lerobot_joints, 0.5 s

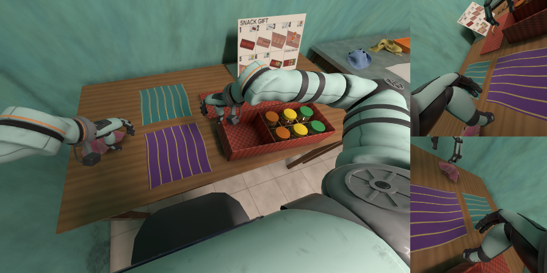R joints 61 71 -48 138 85 -83 71, 408 -146 174, -1 -1 -100, 83 56 -1, 45, tips 13 11 105, 18 68 105, 4 69 105. L joints 69 75 -61 139 79 -72 71, 401 140 163, 0 0 -100, -80 60 0, 44, tips 13 -11 104, 18 -68 106, 3 -68 105. Torso joints 234. Base. Head -17 52. Camera 133 -22 543, 48 -18 -86, -29 -96 4
{"right_j1.pos": 60.6, "right_j2.pos": 71.2, "right_j3.pos": -47.7, "right_j4.pos": 137.6, "right_j5.pos": 85.1, "right_j6.pos": -82.7, "right_j7.pos": 70.8, "right_grip.pos": 56, "right_thumb_x.pos": 13.0, "right_thumb_y.pos": 10.6, "right_thumb_z.pos": 104.5, "right_index_x.pos": 17.7, "right_index_y.pos": 68.2, "right_index_z.pos": 105.2, "right_middle_x.pos": 3.6, "right_middle_y.pos": 68.6, "right_middle_z.pos": 105.2, "left_j1.pos": 69.4, "left_j2.pos": 75.4, "left_j3.pos": -61.4, "left_j4.pos": 139.2, "left_j5.pos": 78.8, "left_j6.pos": -71.7, "left_j7.pos": 70.6, "left_grip.pos": 55, "left_thumb_x.pos": 12.7, "left_thumb_y.pos": -11.4, "left_thumb_z.pos": 104.2, "left_index_x.pos": 17.8, "left_index_y.pos": -68.0, "left_index_z.pos": 105.6, "left_middle_x.pos": 3.1, "left_middle_y.pos": -68.3, "left_middle_z.pos": 105.2, "t1.pos": 234.5, "forward.pos": 0.0, "left.pos": 0.0, "turn_left.pos": 0.0, "pan.pos": -17.2, "tilt.pos": 51.7}

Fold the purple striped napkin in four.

{"right_j1.pos": 64.8, "right_j2.pos": 59.2, "right_j3.pos": -58.7, "right_j4.pos": 138.8, "right_j5.pos": 75.5, "right_j6.pos": -100.5, "right_j7.pos": 102.6, "right_grip.pos": 58, "right_thumb_x.pos": 13.1, "right_thumb_y.pos": 9.7, "right_thumb_z.pos": 104.5, "right_index_x.pos": 17.7, "right_index_y.pos": 68.8, "right_index_z.pos": 105.2, "right_middle_x.pos": 3.5, "right_middle_y.pos": 68.9, "right_middle_z.pos": 105.1, "left_j1.pos": 69.3, "left_j2.pos": 65.3, "left_j3.pos": -67.1, "left_j4.pos": 140.2, "left_j5.pos": 69.8, "left_j6.pos": -89.2, "left_j7.pos": 99.4, "left_grip.pos": 57, "left_thumb_x.pos": 12.6, "left_thumb_y.pos": -9.8, "left_thumb_z.pos": 104.1, "left_index_x.pos": 17.9, "left_index_y.pos": -67.8, "left_index_z.pos": 105.6, "left_middle_x.pos": 3.1, "left_middle_y.pos": -67.8, "left_middle_z.pos": 105.2, "t1.pos": 234.5, "forward.pos": 0.1, "left.pos": 0.2, "turn_left.pos": 0.0, "pan.pos": -17.2, "tilt.pos": 51.7}
